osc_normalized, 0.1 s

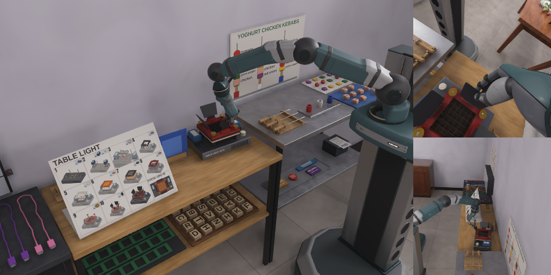R 425 -497 193, -20 -45 -87, 2 89 -46, 0, tips 15 41 124, 24 54 125, 6 53 125. Base. Camera 1295 674 1033, -45 -71 -54, -83 56 -3

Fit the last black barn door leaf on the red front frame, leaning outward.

[0.001, 0.004, -0.001, -0.004, -0.005, 0.000, 1.00, 0.000, 0.000, 0.000, 0.000, 0.000, 0.000, 0.000, 0.000, 0.000, 0.000, 0.000, 0.000]
